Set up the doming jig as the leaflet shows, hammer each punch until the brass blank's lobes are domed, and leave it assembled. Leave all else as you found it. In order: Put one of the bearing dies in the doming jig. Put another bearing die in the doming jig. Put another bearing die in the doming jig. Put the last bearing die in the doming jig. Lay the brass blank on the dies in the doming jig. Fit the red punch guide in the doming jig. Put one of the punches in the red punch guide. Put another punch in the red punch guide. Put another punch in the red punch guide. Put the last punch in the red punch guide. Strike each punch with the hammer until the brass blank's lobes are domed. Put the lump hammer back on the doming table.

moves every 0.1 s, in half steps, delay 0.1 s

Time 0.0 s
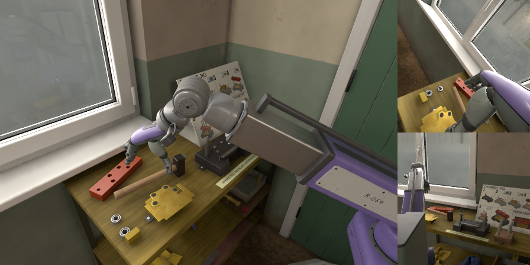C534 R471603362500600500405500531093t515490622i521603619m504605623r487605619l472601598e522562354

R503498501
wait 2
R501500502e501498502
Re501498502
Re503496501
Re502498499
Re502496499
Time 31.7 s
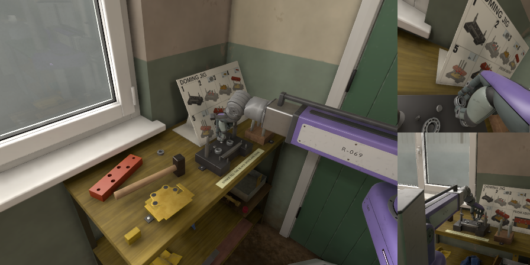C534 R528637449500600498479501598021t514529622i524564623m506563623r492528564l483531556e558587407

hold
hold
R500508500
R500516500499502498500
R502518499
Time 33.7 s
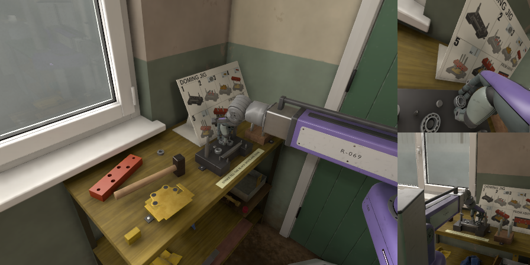C534 R529642449501600498480502598034t514523622i524572623m506570623r493528567l483531558e557590407

R500494500t501500500m500504500r499501506
R499474498500498500500r500501505l500500504
R490456498500496500500m500499500r500501503l500501502
R456460495500494500500t500501500m500498500r500501503l500501502
R419474489500494500500
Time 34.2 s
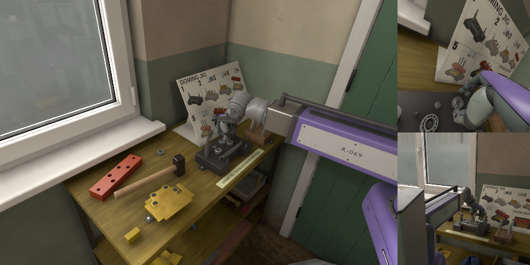C534 R527636448501600498478502597038t515521622i524574623m506575623r492530575l482531566e554585407

R397486487500494500500r499501503l500501504
R394492486501494502500i500499500m500499500
R394492486501494502500
R396494485501494502500
R398494484499494503500l500500501
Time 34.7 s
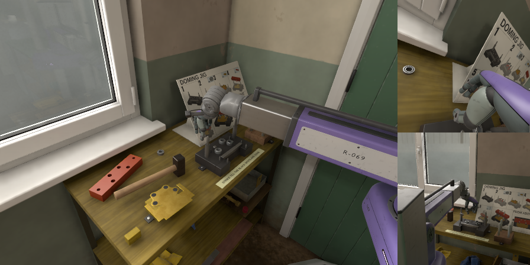C534 R500633445501600499473502596036t515522622i524573623m506573623r491531579l482532570e529583407

R398494484499492503500
R397498487500492500500
R399506486500492500500
R412528487501492502500
R433548489499492503500
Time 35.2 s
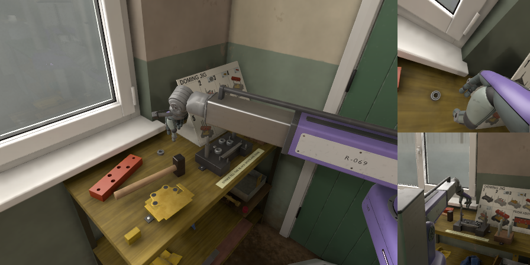C534 R472634441502600498466502594036t515522622i524573623m506573623r491531579l482532570e505584406

R461552495499494503500
R486540497501496502500
R502522499
R504504500
hold
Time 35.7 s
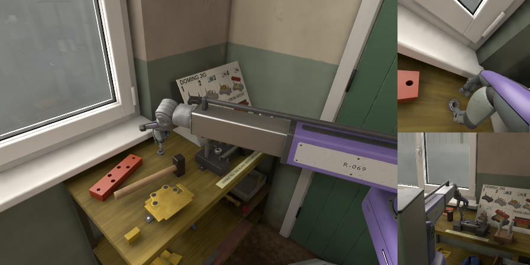C534 R465644440501600499463502593036t515522622i524573623m506573623r491531579l482532570e501592405

hold
R503518501
R502536499
R502538499
R502530499
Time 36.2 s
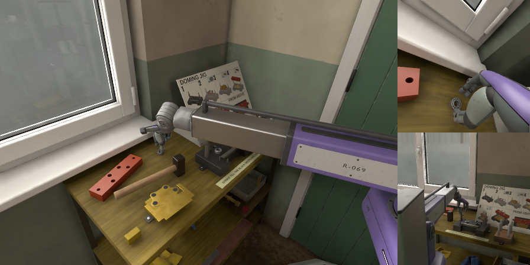C534 R465648440501600499463501593036t515522622i524573623m506573623r491531579l482532570e501596406

R503514501
R503504501
R503500501498500501500
hold
hold
